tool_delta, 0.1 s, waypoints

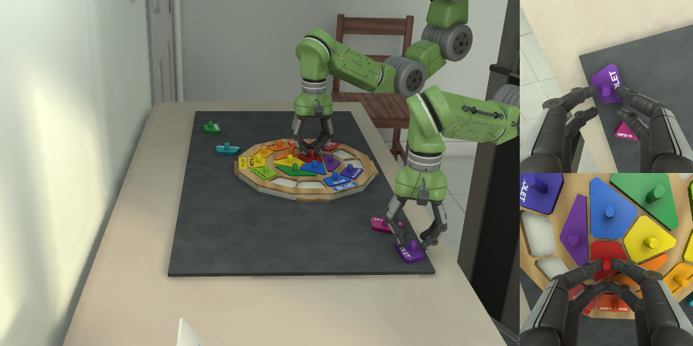R 138 586 1439, 0 100 0, -99 0 -11, 8, tips 18 -12 147, 18 13 146, -18 7 144, -18 -6 144. L 302 596 1020, 0 100 0, -97 0 23, 24, tips 18 20 146, 18 -21 147, -18 -20 146, -18 20 146. Base. Camera 632, 1 42 91, 100 -2 0

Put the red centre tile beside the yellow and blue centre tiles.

R500500499500500499501t500499500i500501500m500501500r500499500 L500500500500500500488t500497499i500506498m500504500r500496500 B500500500
